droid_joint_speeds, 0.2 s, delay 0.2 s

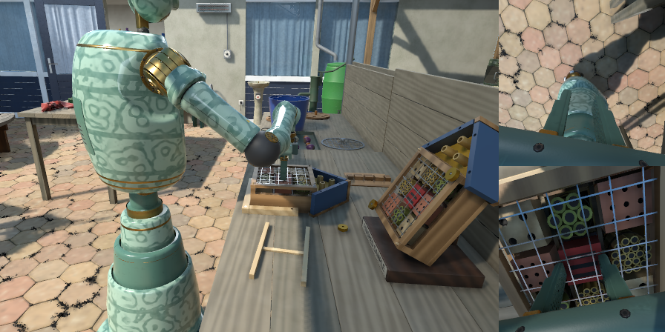R joints 44 43 -49 107 101 -125 -54, 431 -242 94, 0 0 -100, 57 82 0, 44. L joints 25 63 -24 128 116 -130 -54, 343 330 161, 0 -1 -100, 54 -84 1, 29. Torso joints 384. Base. Camera -208 -1124 514, 47 82 -34, 87 -49 1

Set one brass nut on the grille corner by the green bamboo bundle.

[0.08, 0.04, -0.03, 0.05, 0.12, -0.06, 0.08, 0.60, 0.00, 0.00, 0.00, 0.00, 0.00, 0.00, 0.00, 0.73, 0.000, 0.000, 0.000, 0.00]
